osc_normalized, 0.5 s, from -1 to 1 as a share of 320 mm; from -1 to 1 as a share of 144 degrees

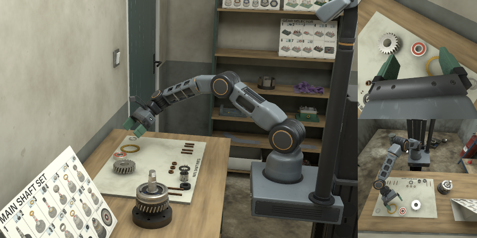R 705 -143 131, 58 53 -62, 67 -74 0, 92. Base. Camera 269 1510 793, 13 -93 -34, -99 -15 2

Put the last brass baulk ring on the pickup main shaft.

[0.046, -0.129, -0.130, 0.001, 0.000, -0.012, -0.95, 0.000, 0.000, 0.000]
